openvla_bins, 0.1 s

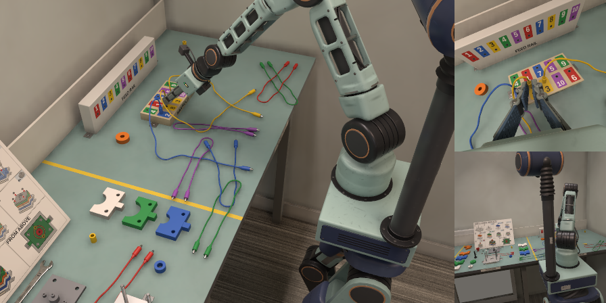R -180 -168 1555, -58 32 75, 50 -59 63, 10. Base. Camera 1928, 0 -74 -68

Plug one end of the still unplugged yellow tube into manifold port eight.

128 129 129 128 128 128 0 128 128 128
